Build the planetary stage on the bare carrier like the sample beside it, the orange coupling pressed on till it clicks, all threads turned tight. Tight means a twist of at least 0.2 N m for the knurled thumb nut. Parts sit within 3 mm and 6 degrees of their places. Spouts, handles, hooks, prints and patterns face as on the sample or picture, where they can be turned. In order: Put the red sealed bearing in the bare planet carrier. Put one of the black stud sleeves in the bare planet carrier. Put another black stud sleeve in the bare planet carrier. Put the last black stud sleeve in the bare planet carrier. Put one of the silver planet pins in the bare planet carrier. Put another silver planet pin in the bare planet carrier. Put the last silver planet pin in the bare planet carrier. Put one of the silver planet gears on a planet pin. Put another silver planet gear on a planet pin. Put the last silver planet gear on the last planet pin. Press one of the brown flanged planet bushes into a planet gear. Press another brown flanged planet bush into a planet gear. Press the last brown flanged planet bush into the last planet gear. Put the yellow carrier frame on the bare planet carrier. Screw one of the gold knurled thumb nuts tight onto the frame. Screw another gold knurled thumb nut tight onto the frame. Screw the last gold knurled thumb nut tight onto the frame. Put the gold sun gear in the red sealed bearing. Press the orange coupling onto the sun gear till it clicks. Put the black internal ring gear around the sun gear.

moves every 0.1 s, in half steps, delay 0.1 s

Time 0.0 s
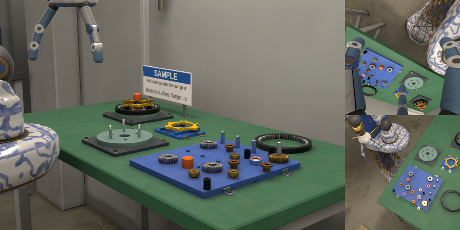C512 R450519492500600499436501577142t500418647i571541647m429541647e370455506

hold
B500497500
B500488500
B500477500
B501466500
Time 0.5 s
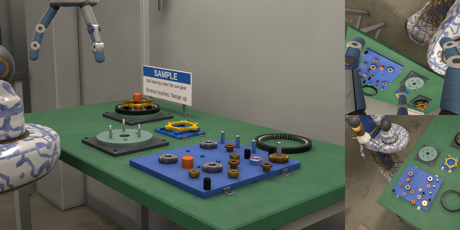C512 R452519490500600499436501577142t500418647i571541647m429541647e371455505

B501458499
B501454499
B500454499
B501457500
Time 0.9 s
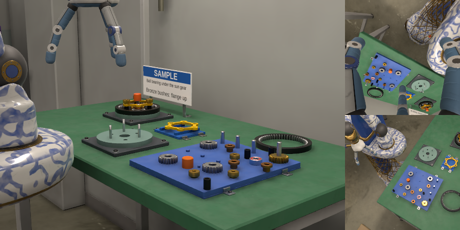C512 R463519476500600499436501577142t500418647i571541647m429541647e381455492

B501463500
B501471500
B500482500
hold
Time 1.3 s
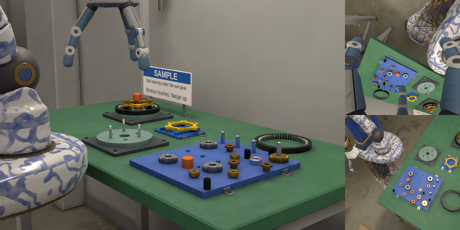C512 R473519465500600499436500577142t500418647i571541647m429541647e392455481

hold
hold
hold
hold
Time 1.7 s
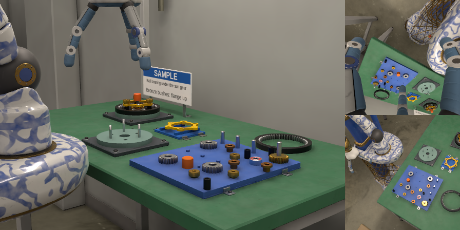C512 R473519465500600499436501577142t500418647i571541647m429541647e393455479

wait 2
R502498502
R507490509496500498500e502492516
R518482520493502495500e505484539
R528478534491502493500e513478558
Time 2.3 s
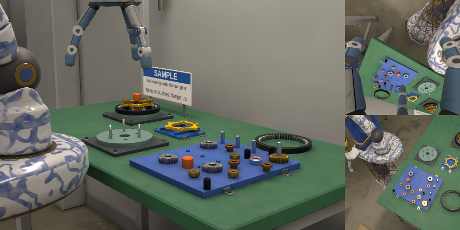C512 R474518465501600498436502577142t500418647i571541647m429541647e393454480

R541480545489500493500e523476571
R552490555489500495500e538474579
R561508562490500497500e556476582
R569528563496498500500e569482573
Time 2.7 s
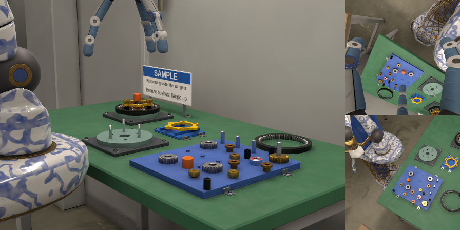C512 R483514476505599489437512577142t500418647i571541647m429541647e401448499

R571548561502498502500e580490556
R567562557507498505500e584496539
R558568550511500505500e580500522
R545566540514500504500
